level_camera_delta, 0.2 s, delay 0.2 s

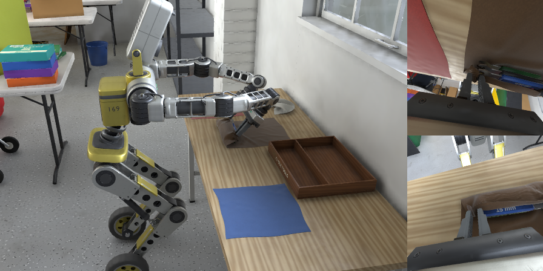R 152 814 1576, -63 77 -10, -16 0 99, 13. L 125 813 1760, -63 77 -10, 16 0 -99, 15. Base. Camera 866, 0 47 89, 100 0 0

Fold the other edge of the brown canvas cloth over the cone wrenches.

R505501493500500500517 L502501508500500500515 B500500500
